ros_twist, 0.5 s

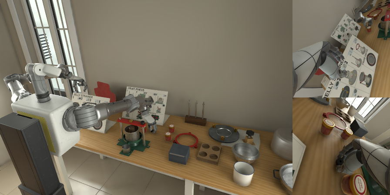R 714 -295 18, 0 0 -100, -45 -89 0, 25, tips 15 30 135, 26 71 136, 7 71 136, -11 43 71. L 605 311 342, 0 0 -100, -78 63 0, 42, tips 14 -22 134, 25 -80 135, 7 -80 135, -11 -43 71. Base. Camera -560 -941 995, 80 43 -43, 44 -89 -6

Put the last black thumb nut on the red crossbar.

right_twist: {linear: {x: 0.000, y: 0.000, z: 0.000}, angular: {x: 0.00, y: 0.00, z: 0.00}}
right_gripper: {position: 0.007}
right_thumb: {thumb_x: 0.005, thumb_y: 0.034, thumb_z: -0.010}
right_index: {index_x: -0.002, index_y: -0.019, index_z: -0.005}
right_middle: {middle_x: -0.002, middle_y: -0.017, middle_z: -0.006}
right_ring: {ring_x: 0.000, ring_y: 0.000, ring_z: -0.009}
left_twist: {linear: {x: 0.000, y: 0.000, z: 0.000}, angular: {x: 0.00, y: 0.00, z: 0.00}}
left_gripper: {position: 0.042}
left_thumb: {thumb_x: 0.000, thumb_y: 0.000, thumb_z: 0.000}
left_index: {index_x: 0.000, index_y: 0.000, index_z: 0.000}
left_middle: {middle_x: 0.000, middle_y: 0.000, middle_z: 0.000}
left_ring: {ring_x: 0.000, ring_y: 0.000, ring_z: 0.000}
cmd_vel: {linear: {x: 0.000, y: 0.000}, angular: {z: 0.000}}
